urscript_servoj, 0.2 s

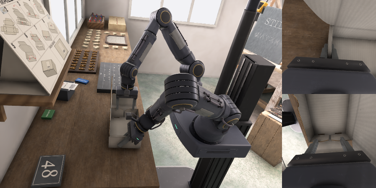R joints -14 43 6 106 -34 44 -44, 432 -80 928, 0 0 -100, 100 0 0, 75. L joints 17 52 26 130 39 -52 -55, 460 142 879, 62 -1 -78, -1 -100 0, 9. Torso joints 574. Base. Camera 523 842 1584, -15 -84 -52, -99 10 12
servoj([-0.2442, 0.7475, 0.0974, 1.8469, -0.5944, 0.7625, -0.7761]) # right
rq_move(80) # right
servoj([0.2895, 0.9138, 0.4486, 2.2641, 0.6836, -0.9115, -0.9557]) # left
rq_move(233) # left
set_torso([0.574])
set_base([0.000, 0.000, 0.0000])

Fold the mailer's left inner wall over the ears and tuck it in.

servoj([-0.2461, 0.7518, 0.0945, 1.8489, -0.5981, 0.7545, -0.7717]) # right
servoj([0.2971, 0.9658, 0.4291, 2.2430, 0.6490, -0.9265, -0.9346]) # left
rq_move(237) # left
set_torso([0.572])
set_base([0.000, 0.000, -0.0006])
